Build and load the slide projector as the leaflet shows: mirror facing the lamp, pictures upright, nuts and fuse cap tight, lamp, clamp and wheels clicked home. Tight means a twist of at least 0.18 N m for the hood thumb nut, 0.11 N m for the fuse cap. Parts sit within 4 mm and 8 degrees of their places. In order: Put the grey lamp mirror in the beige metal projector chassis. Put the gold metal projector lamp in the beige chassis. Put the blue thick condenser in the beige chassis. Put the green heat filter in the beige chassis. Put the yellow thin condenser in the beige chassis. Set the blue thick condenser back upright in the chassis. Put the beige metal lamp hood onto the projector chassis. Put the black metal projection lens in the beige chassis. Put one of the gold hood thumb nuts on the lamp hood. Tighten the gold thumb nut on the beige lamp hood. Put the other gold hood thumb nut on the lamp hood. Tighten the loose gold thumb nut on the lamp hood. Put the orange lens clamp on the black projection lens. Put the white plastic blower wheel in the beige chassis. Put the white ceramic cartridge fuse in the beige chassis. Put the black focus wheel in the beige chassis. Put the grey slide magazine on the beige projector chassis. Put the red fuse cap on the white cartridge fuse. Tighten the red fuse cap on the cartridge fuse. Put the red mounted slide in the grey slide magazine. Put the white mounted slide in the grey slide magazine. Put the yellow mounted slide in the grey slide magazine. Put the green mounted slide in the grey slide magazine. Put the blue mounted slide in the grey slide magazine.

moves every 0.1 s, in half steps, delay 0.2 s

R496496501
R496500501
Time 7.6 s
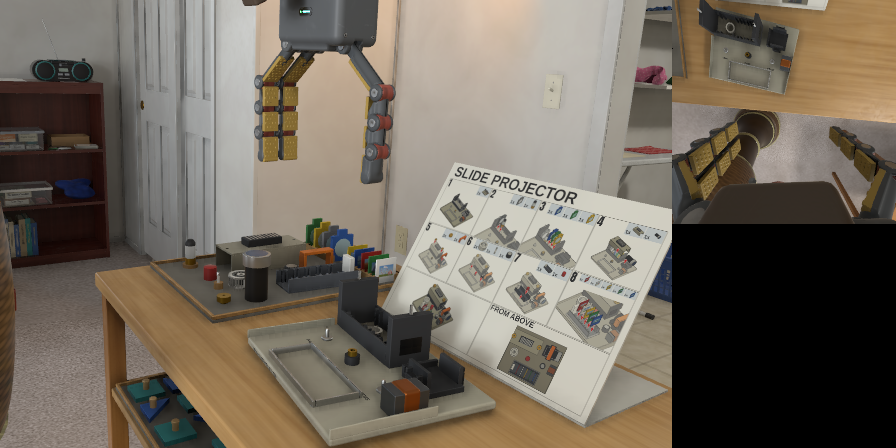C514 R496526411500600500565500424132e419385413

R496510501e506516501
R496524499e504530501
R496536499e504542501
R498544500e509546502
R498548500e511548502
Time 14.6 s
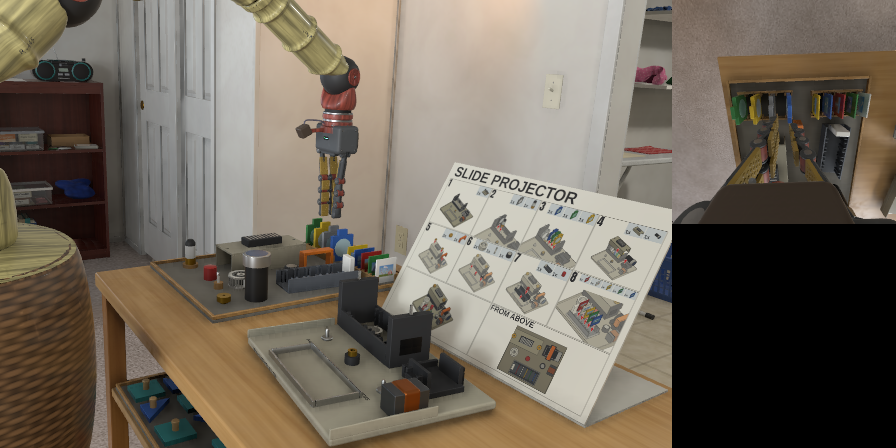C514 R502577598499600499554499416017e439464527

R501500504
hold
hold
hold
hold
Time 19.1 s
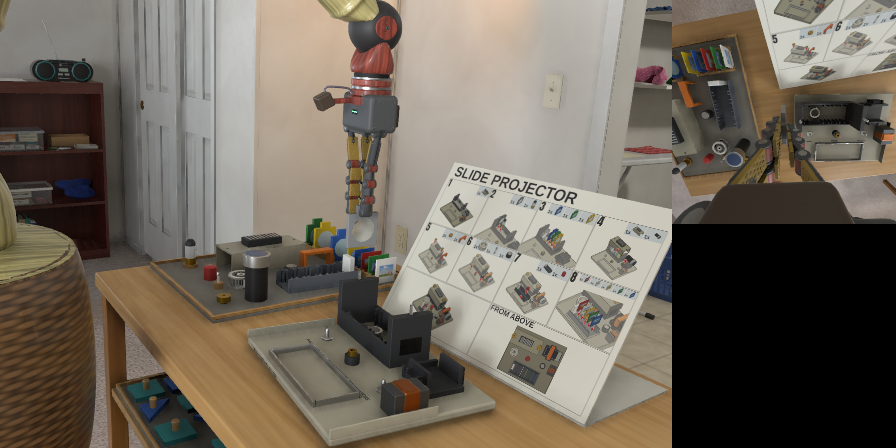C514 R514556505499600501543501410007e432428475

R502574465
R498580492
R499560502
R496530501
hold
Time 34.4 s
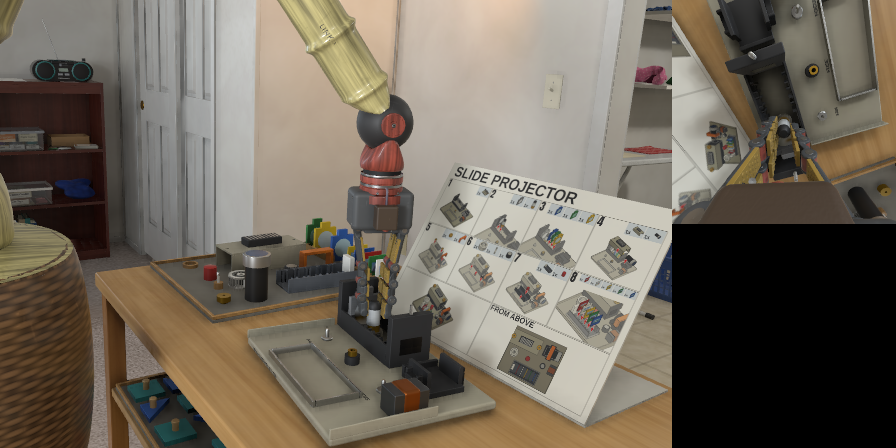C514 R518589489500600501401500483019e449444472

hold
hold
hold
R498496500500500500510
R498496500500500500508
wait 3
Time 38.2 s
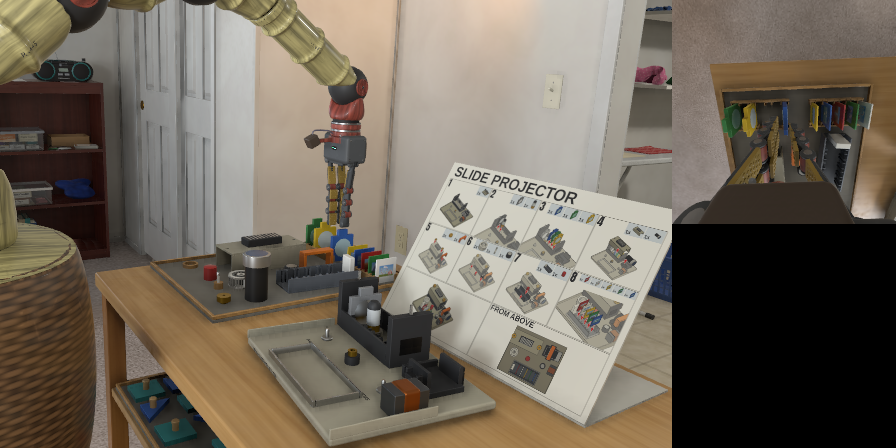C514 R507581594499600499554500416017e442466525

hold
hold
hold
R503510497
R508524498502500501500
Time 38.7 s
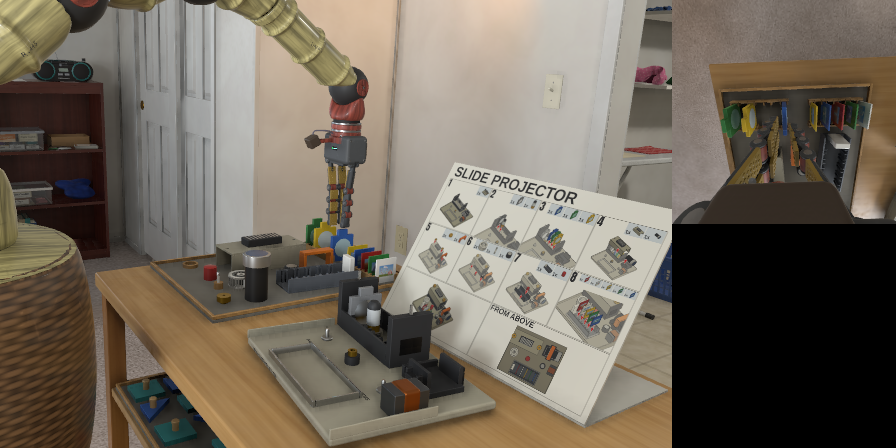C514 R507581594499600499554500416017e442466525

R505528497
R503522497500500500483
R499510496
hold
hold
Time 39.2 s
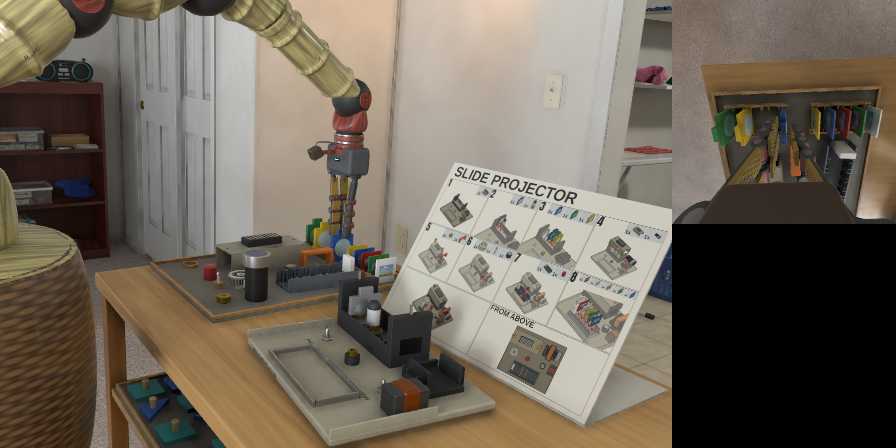C514 R508588594499600499554500416017e444471526

hold
hold
hold
hold
R500492498
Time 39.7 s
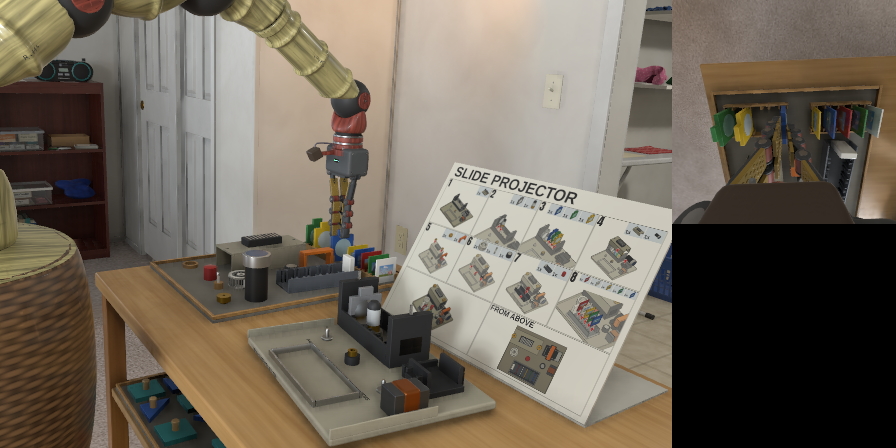C514 R508588594499600499554500416007e444470526

R499470496
R500440492
R504414466500502500500
R507408433
R510424403500504502500
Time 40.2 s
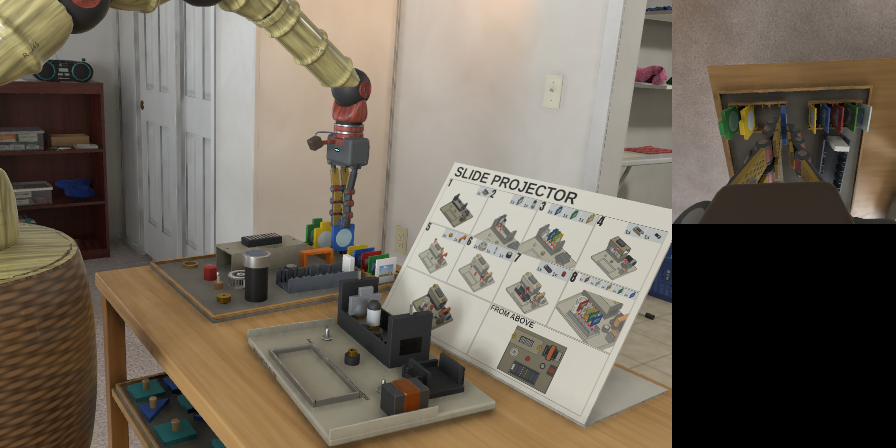C514 R508577592499600499553500415007e442463523

R514448386
R516468377499504502500
R515480375498504500500
R515484373498504500500
R515484371498504500500
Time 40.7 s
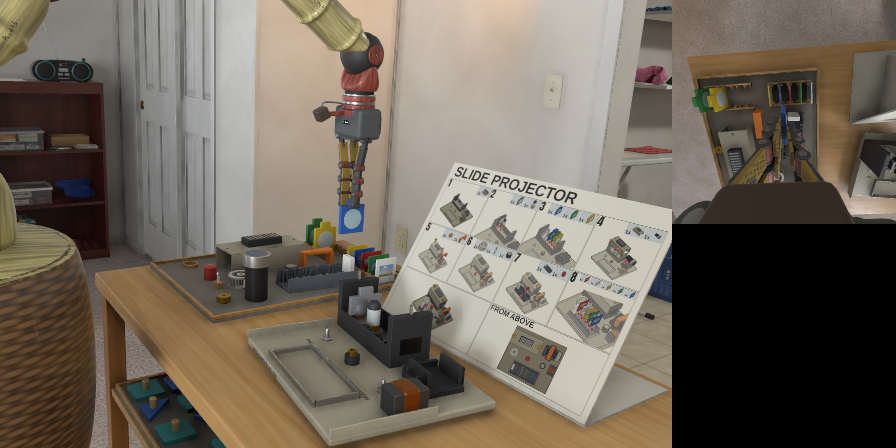C514 R512564562499600501550501414007e439445504

R515484371498504500500
R513486372498504500500
R515484373498504500500
R515486373498504500500
R515486373498504500500
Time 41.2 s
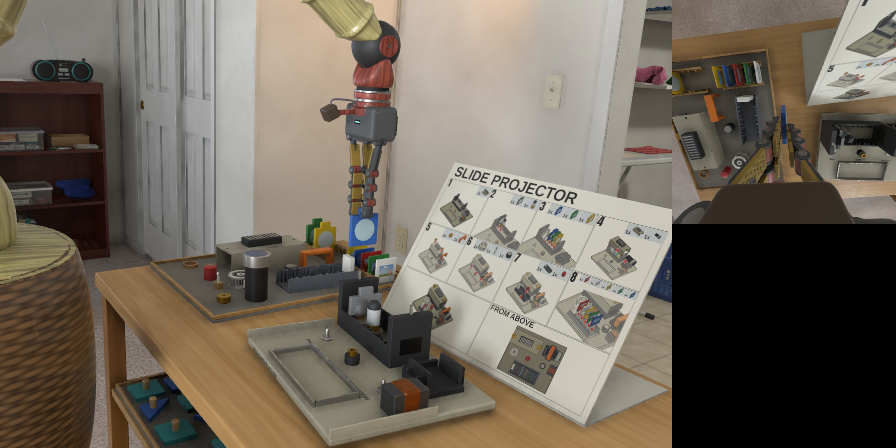C514 R516561528499600501547501412007e438435486

R513488374498504500500
R514496375498504499500
R514510377
R511536392498502500500
R509556416
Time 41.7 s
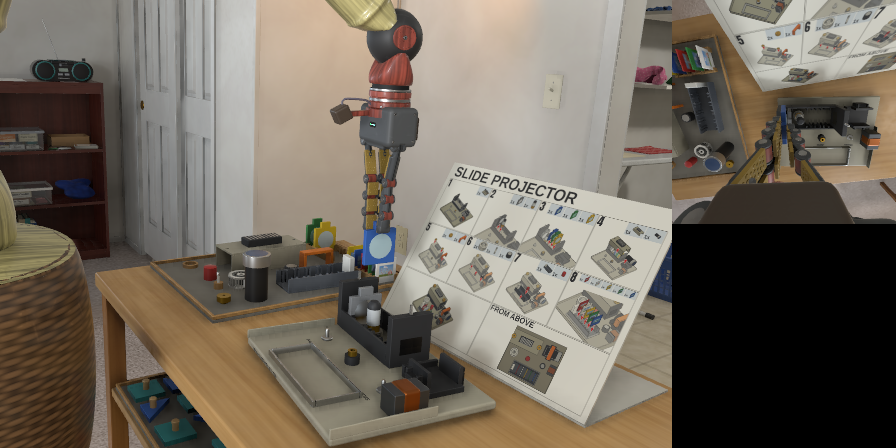C514 R520560494499600501544501410007e438431471

R503564452498502499500
R500556484
R496530499
R496506501
hold
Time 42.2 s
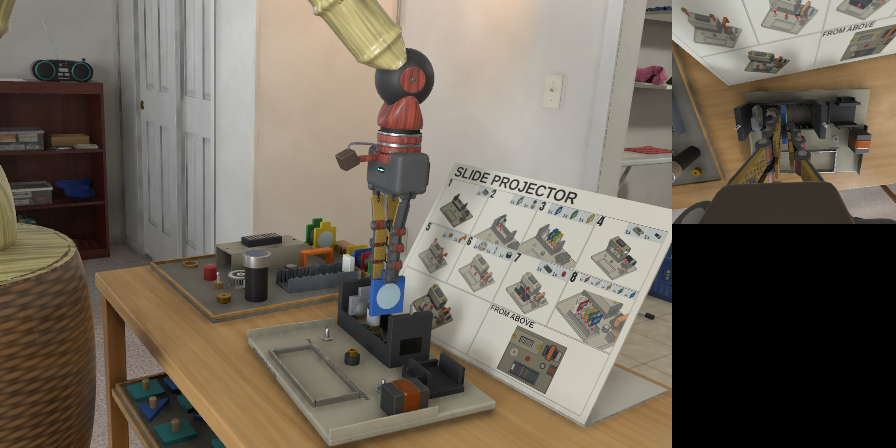C514 R522575482499600500543501410007e444437467

hold
hold
R498498500
R497498503
R495496503
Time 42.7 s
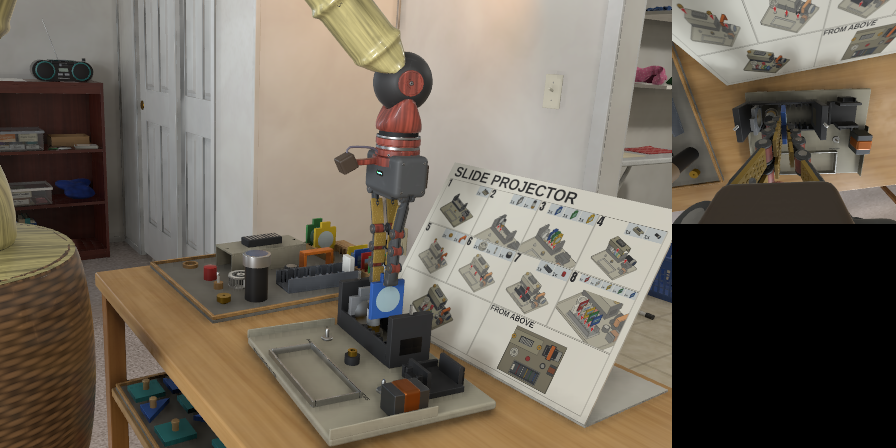C514 R522575482499600500543501409007e444437467

hold
R496496501
hold
hold
R496498501
R492500500
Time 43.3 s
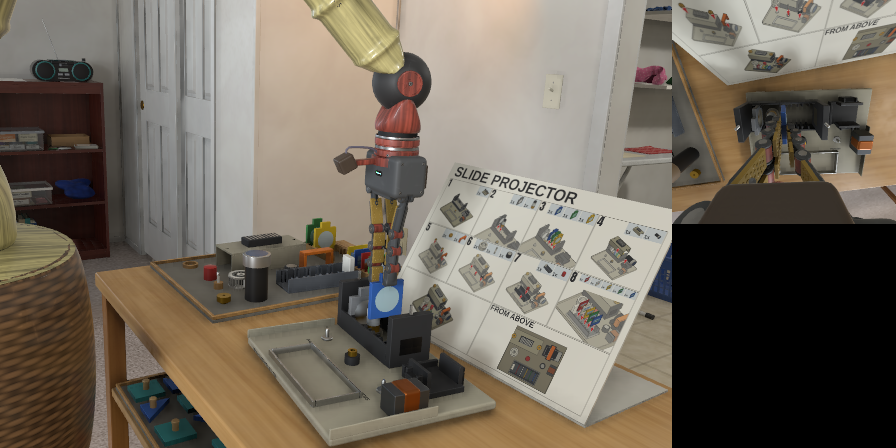C514 R522575482499600500543501410007e444437467

R491504498500502498500
R494506499
R496506501500500500500
R498506500
R498508500
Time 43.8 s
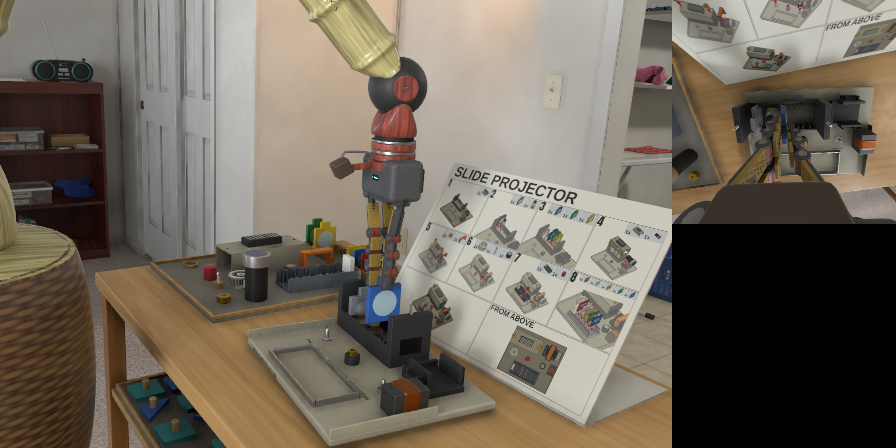C514 R521577482499600500542500409007e444438467

R498508500
R496506501
R496506501
R496508499
R498508500
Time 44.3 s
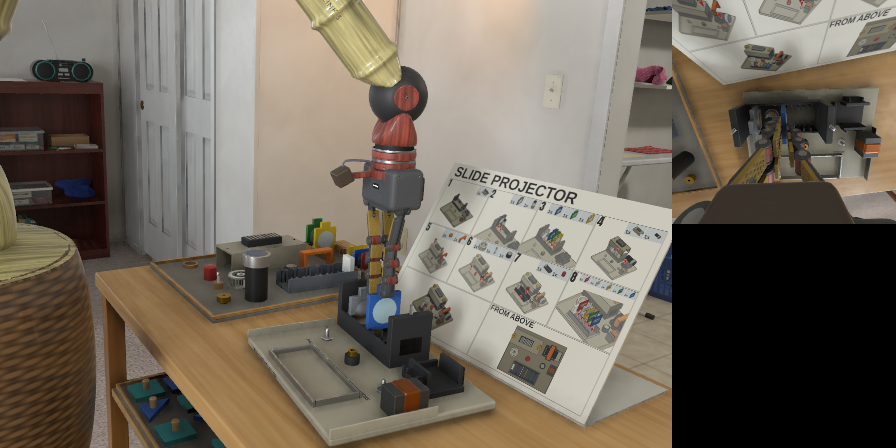C514 R521580482500600500542500409007e446439468

R498508500
R496508501
R496508499
R496506499
R498506500
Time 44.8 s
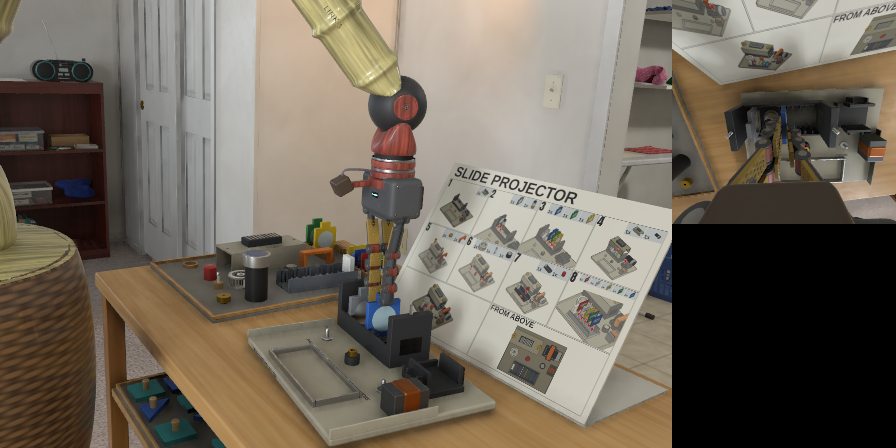C514 R521583482499600500542500409007e447440468

R498508500
R498508500
R496508501
R496496501
hold
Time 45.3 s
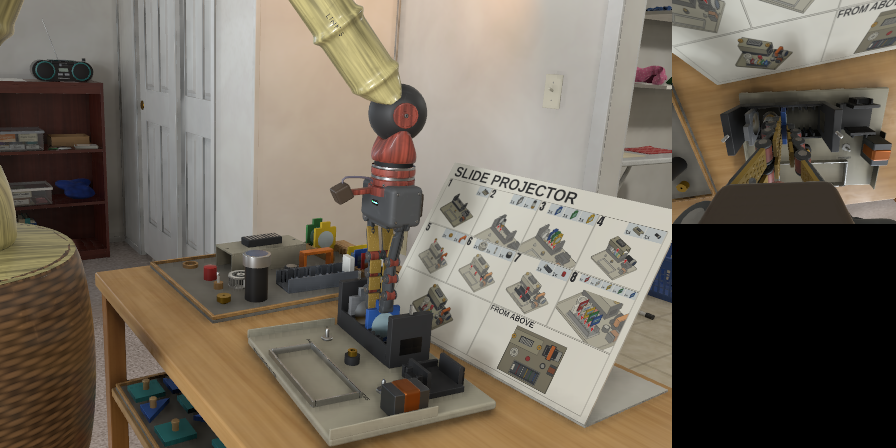C514 R521585482499600500542500409007e449442468

hold
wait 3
R498496499500500500510
R498496499500500500505
hold
hold
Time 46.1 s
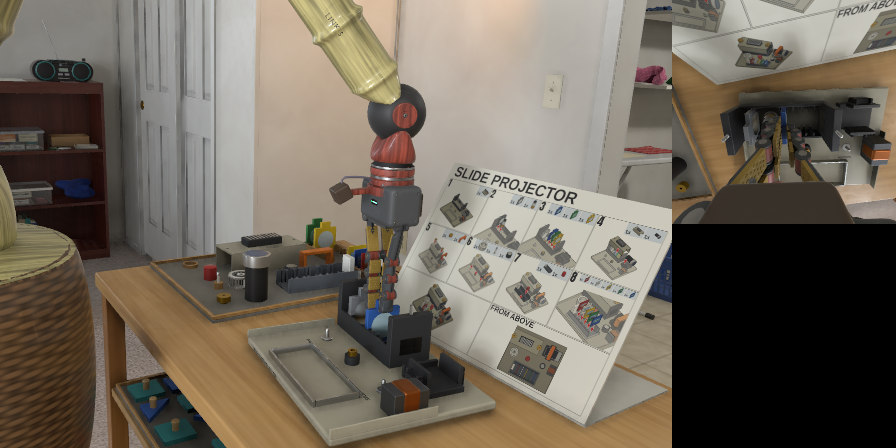C514 R521585482499600500542500409007e448442468

R496490501
R496468501
R496444509500500500505
R489432540
R481440574500498500500
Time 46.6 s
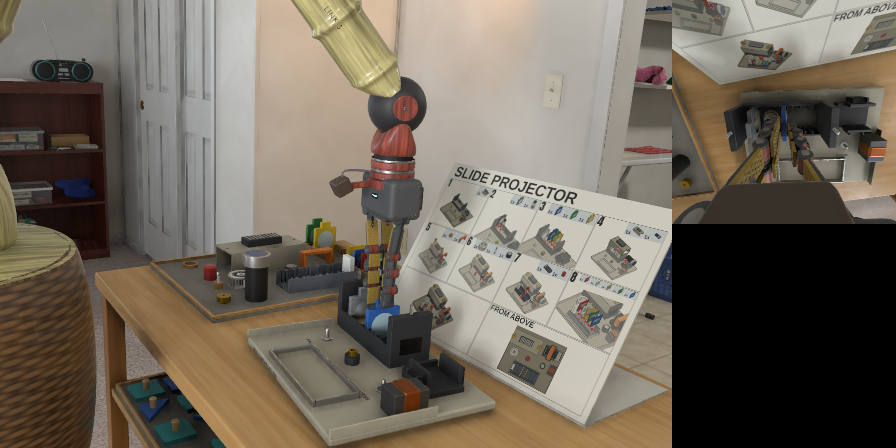C514 R521581482499600500542500409012e447441468

R477464604
R475492619500498502500
R474504623500496502500
R473504621
R473502621502496500500
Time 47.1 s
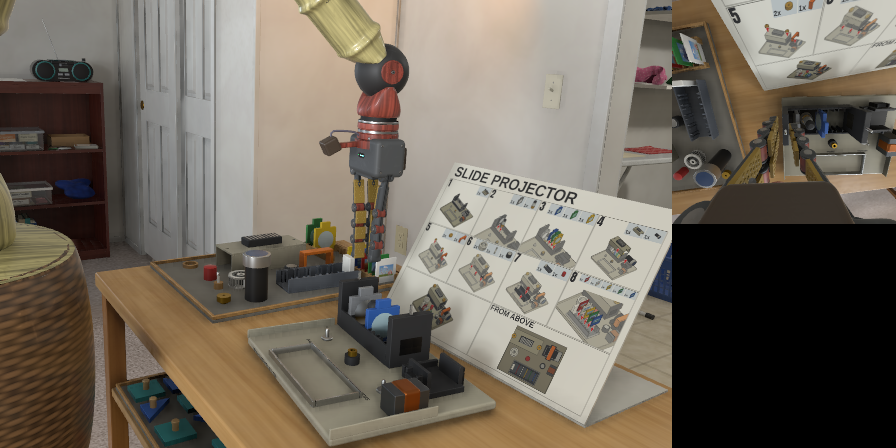C514 R515572510499600499544500410017e440437480

R471502622502496500500
R471504622502496500500
R473504621502496500500
R473504621502496501500
R473504621502496501500
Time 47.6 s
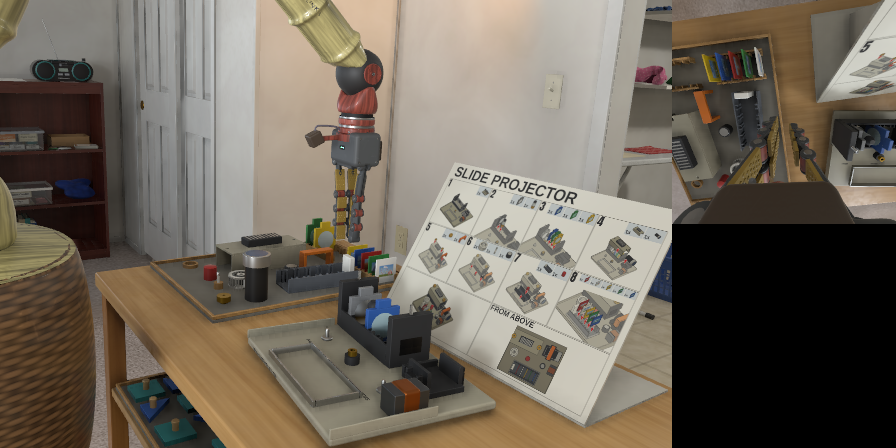C514 R508574544499600499547499412017e438442497

R473506620502496500500
R473506620502496500500
R475504621504496499500
R475504619504496499500
R475502619502496500500
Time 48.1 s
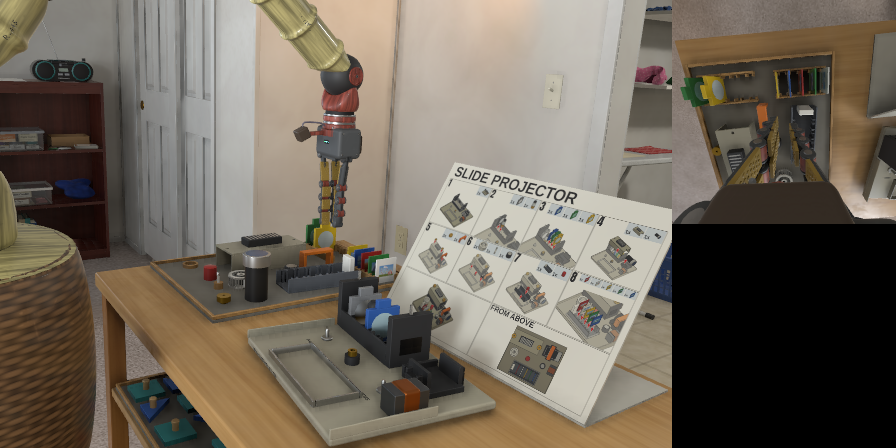C514 R501576578499600499550499414017e437452515

R475504619
R476506615502498501500
R479508602502496501500
R485514574
R488518546
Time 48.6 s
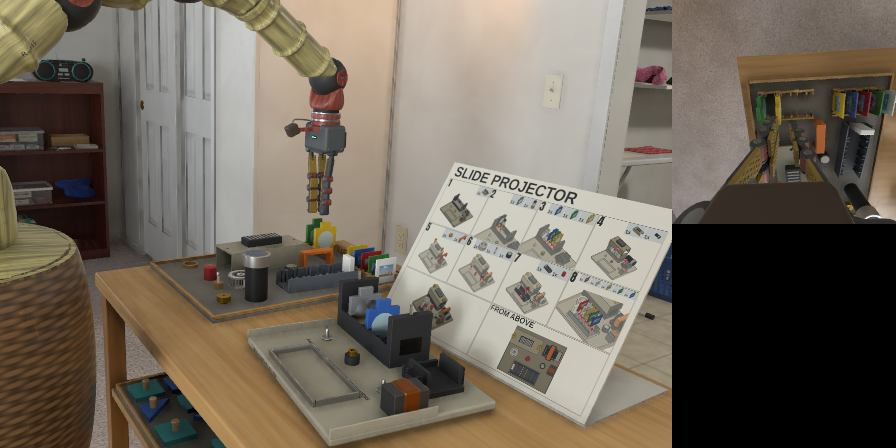C514 R495578610498600498553499415017e436469533

R494510520504500499500
hold
R501496494
hold
hold
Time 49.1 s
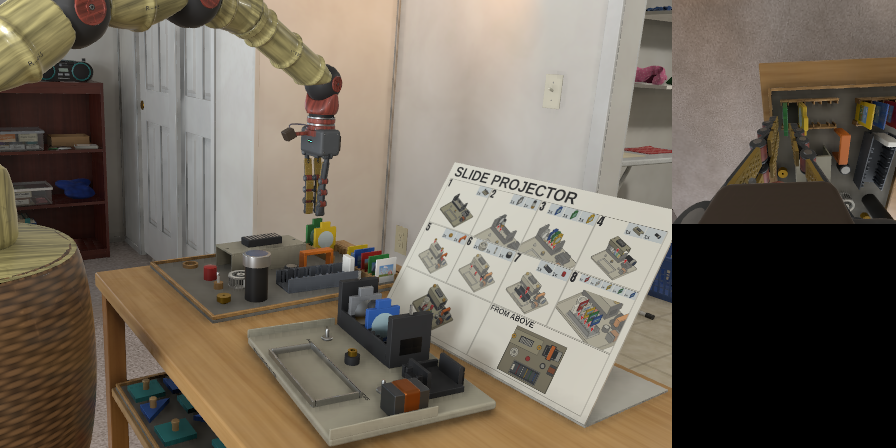C514 R493581616499600499553500415017e435474537

hold
R501496496
R501494494
R501494494
hold
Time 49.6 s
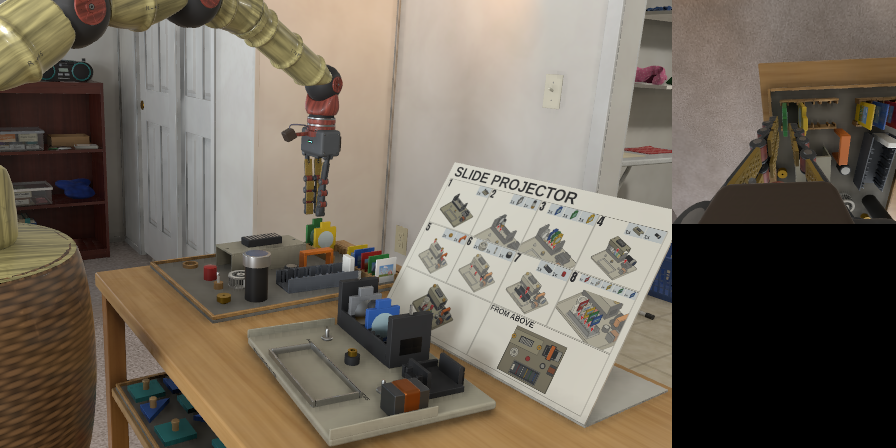C514 R494581616499600500553500415017e435474536

hold
R499500496
R501510498
R501524498
R501528498
R499524496500500500483
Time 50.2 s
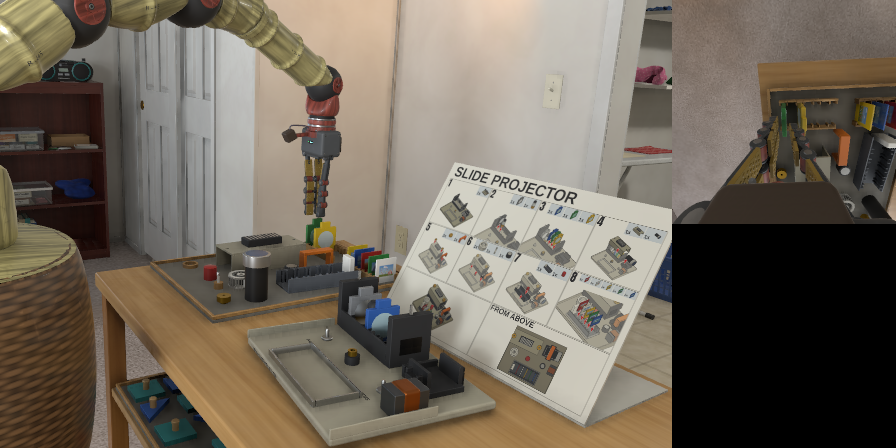C514 R494583616499600500553500415017e436477537

R499512496
hold
hold
hold
hold
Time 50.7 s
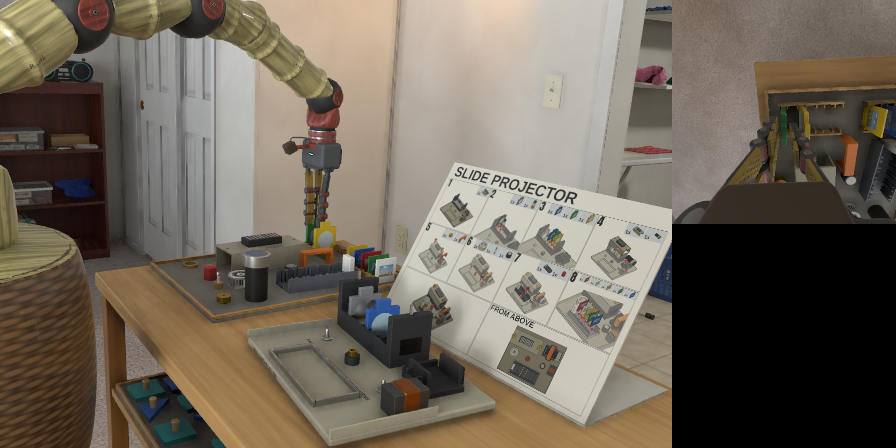C514 R494588616499600499553500415016e436479538

hold
hold
hold
hold
R499492496
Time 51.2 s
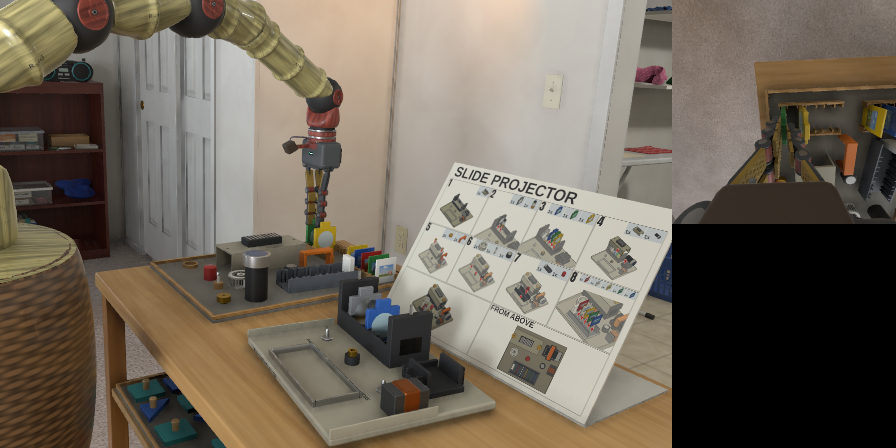C514 R494588616499600499553500415007e436479538

R499468496
R499438494
R501404485
R505388470500502500500
R513390441
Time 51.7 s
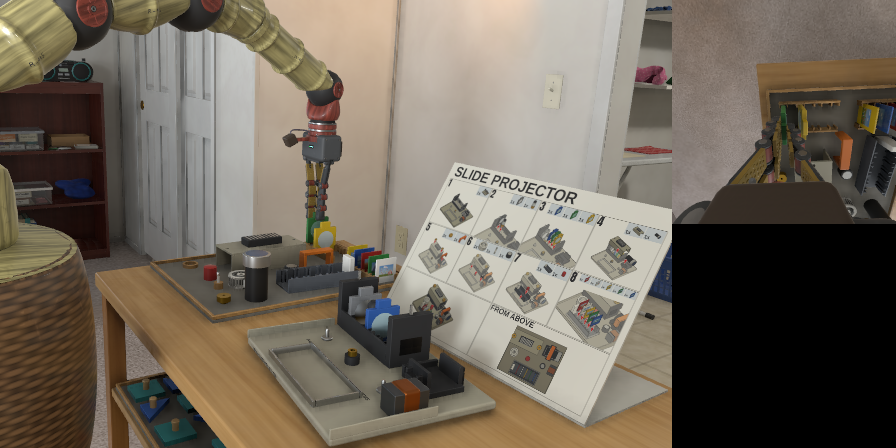C514 R494579616499600500553500415007e435471535

R517410416498502500500
R520434394499504502500
R524452383
R527470379498502500500
R526480377498502500500
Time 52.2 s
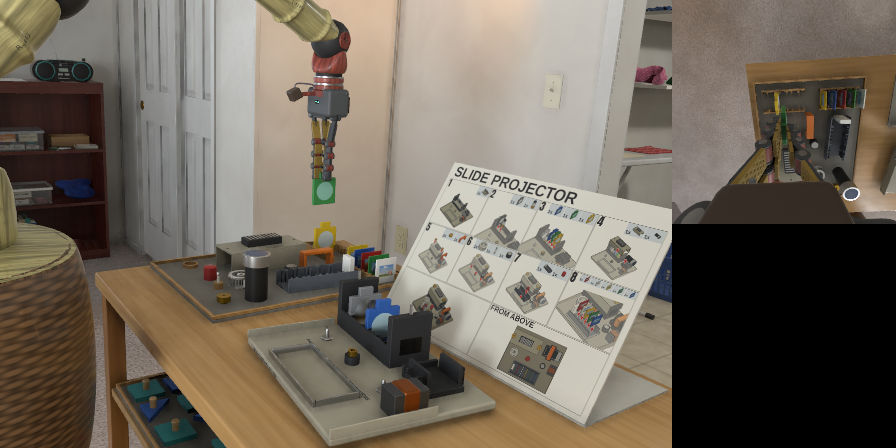C514 R498556596499600500551501414007e433449518

R525492373498504500500
R525498373498504500500
R525500373498504500500
R528500374
R528502374498502500500
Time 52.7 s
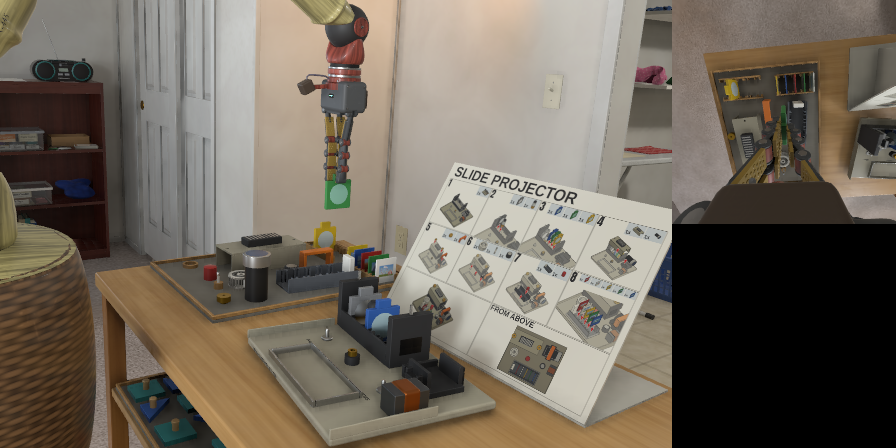C514 R505553566499600500549501413007e433439503

R525504373498504500500
R526502375
R526502375498504499500
R526502375
R524502375498502500500
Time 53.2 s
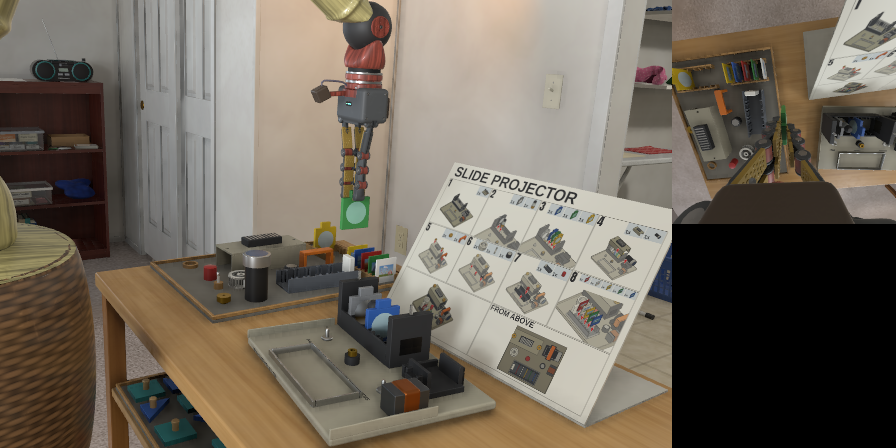C514 R513554529499600501546501411007e434432484

R524502377498504500500
R526504377
R524510377498502499500
R521522382
R519546405498502499500
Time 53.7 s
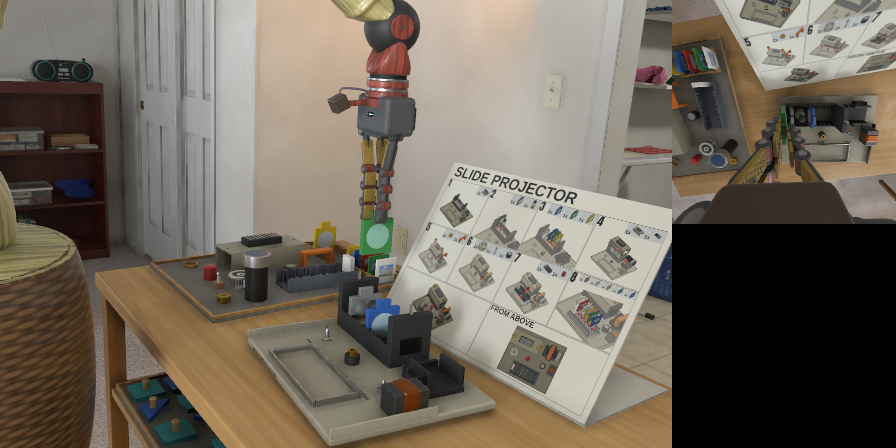C514 R520556495499600500544501410007e436430470

R513568435
R505572468
R500558492
R497530503500502498500
hold
